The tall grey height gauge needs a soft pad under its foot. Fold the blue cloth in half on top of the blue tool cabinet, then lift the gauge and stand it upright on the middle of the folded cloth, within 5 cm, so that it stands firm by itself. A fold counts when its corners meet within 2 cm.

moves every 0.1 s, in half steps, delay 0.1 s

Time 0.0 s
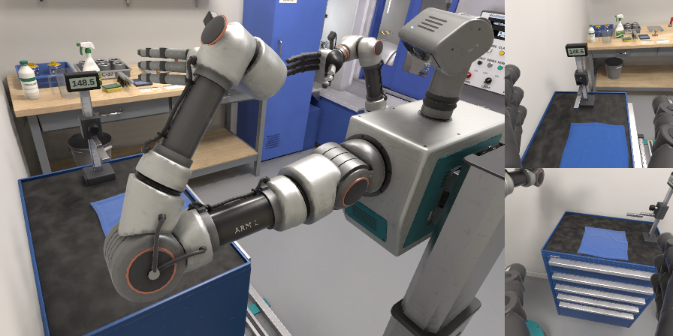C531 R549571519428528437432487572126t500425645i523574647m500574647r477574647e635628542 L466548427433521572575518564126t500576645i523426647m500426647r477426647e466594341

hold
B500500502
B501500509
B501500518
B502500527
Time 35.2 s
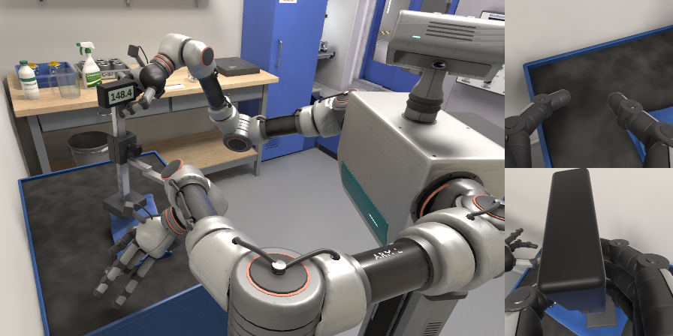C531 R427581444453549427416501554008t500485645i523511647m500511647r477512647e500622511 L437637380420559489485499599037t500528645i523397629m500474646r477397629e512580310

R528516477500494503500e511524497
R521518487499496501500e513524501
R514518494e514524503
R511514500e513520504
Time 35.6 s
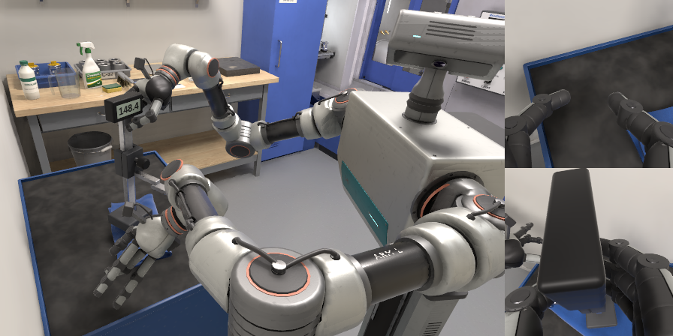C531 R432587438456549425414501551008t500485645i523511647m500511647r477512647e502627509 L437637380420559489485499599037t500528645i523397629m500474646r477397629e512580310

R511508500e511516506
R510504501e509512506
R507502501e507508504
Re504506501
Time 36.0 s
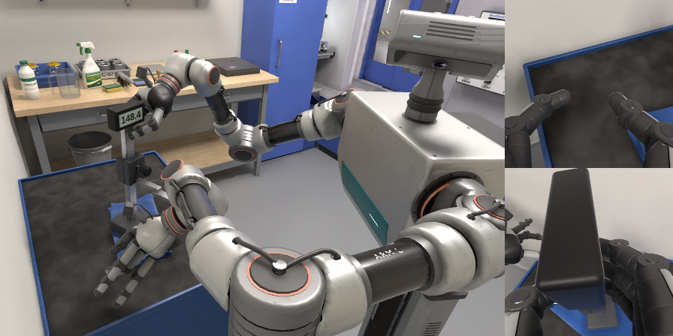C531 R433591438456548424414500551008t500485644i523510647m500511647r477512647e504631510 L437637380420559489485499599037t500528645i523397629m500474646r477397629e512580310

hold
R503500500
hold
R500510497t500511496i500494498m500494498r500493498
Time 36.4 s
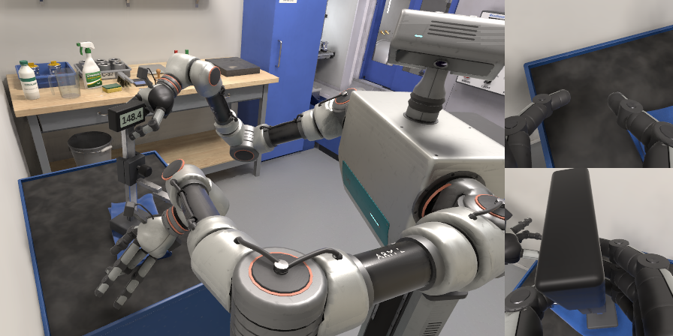C531 R433591438456548424414500551008t500485644i523510647m500511647r477513647e504631510 L438637380420559489485499599037t500528645i523397629m500474646r477397629e512580310

R494512497t500499500i500499500m500499500r500499500
R489512500i500501500m500501500r500501500
R484514502t500499500i500502500m500502500r500502500
R483512503t500499500i500503500m500502500r500502500
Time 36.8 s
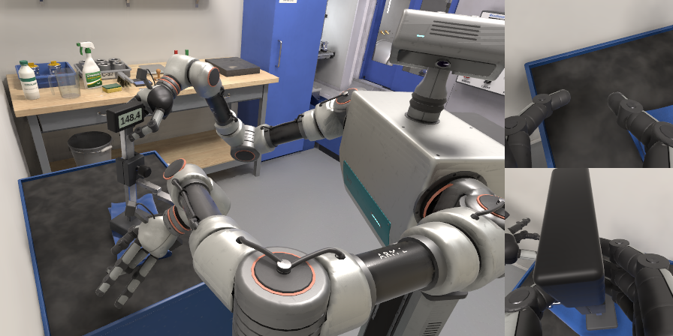C531 R432592437455548424414500551011t500483645i523511647m500512647r477513647e504631510 L438636380420559489485499599037t500528645i523397629m500474646r477397629e512580310

R486508503t500498500i500503500m500503500r500503500
R496504507t500491499i500510499m500510499r500508499
R506500514t500486500i500515499m500514499r500513499
R513500524501500499500t500482500i500518499m500516499r500516499
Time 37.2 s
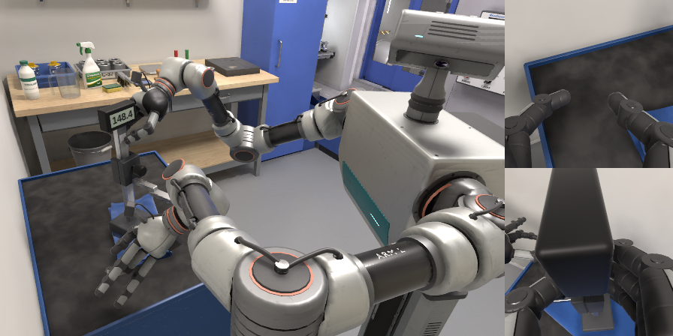C531 R429594438456548424414500550018t500481645i523516647m500516647r477517647e504631510 L438637380420559489485499599037t500528645i523397629m500474646r477397629e512580310

R517500531t500487500m500513500r500513500
R523500539503500500500t500493500i500508500
R527498547504500499500
R531496551504498496500
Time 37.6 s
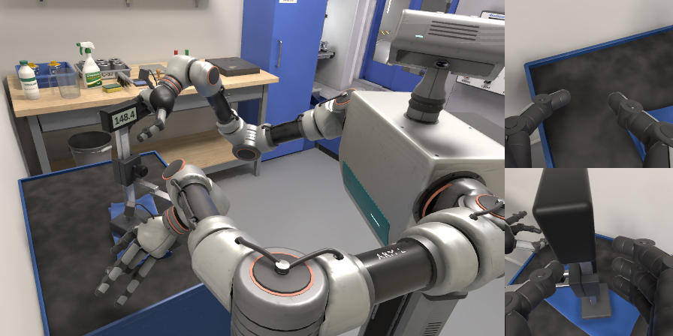C531 R433594445456549425414500551049t500465645i523533646m500532647r477532646e507632515 L438637380420559489485499599037t500528645i523397629m500474646r477397629e512580310

R533496555504498496500
R530496555506500497500
R527494549507500496500 L500500500
R520496534
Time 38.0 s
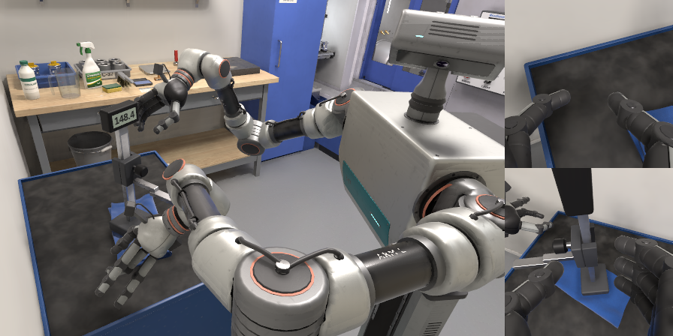C531 R440593457457552426414500551051t500465645i523534647m500534647r477534646e511631524 L438637380420559489485499599037t500528645i523397629m500474646r477397629e512580310

R510498516
R503500503501500499500
R499500499
hold
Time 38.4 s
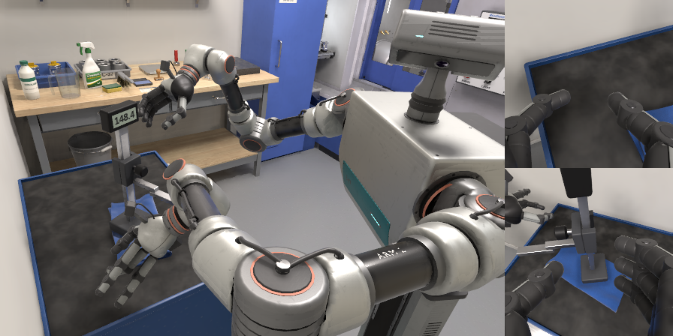C531 R443593461458555428414500551051t500465645i523534647m500534647r477534646e513630527 L438637380420559489485499599037t500528645i523397629m500474646r477397629e512580310

hold
hold
hold
hold
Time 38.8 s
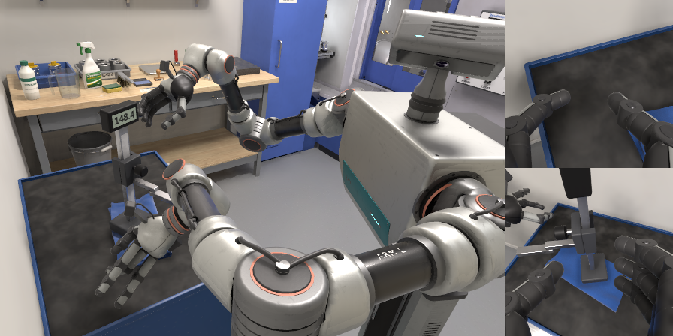C531 R443593461458555428414500551051t500465645i523534647m500534647r477534646e513630527 L438637380420559489485499599037t500528645i523397629m500474646r477397629e512580310

hold
hold
hold
hold
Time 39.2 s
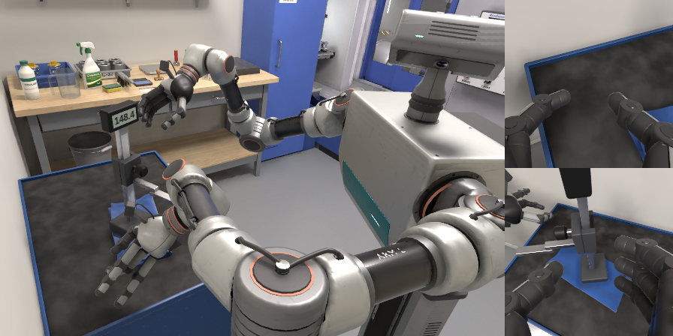C531 R443593461458555428414500551051t500465645i523534647m500534647r477534646e513630527 L438637380420559489485499599037t500528645i523397629m500474646r477397629e512580310

done
